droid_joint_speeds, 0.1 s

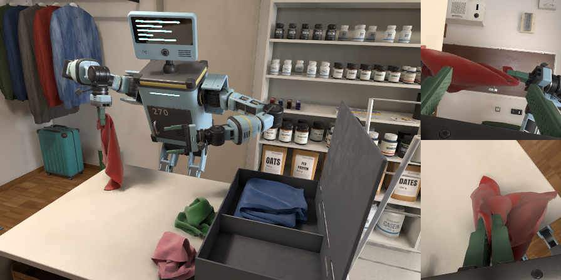R joints 136 35 -98 103 -76 86 96, 493 -136 1103, 13 5 -99, -47 -88 -11, 5. L joints 86 75 -79 122 -3 17 -21, 470 174 1056, 42 -90 -10, -10 -15 98, 90. Torso joints 443. Base. Camera 1453 667 1467, -90 -28 -35, -31 95 4

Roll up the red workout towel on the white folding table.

[0.05, -0.19, 0.14, -0.25, 0.04, 0.12, -0.68, 0.99, 0.00, 0.00, 0.00, 0.01, 0.00, -0.01, 0.00, 0.18, 0.000, 0.000, 0.000, 0.00]
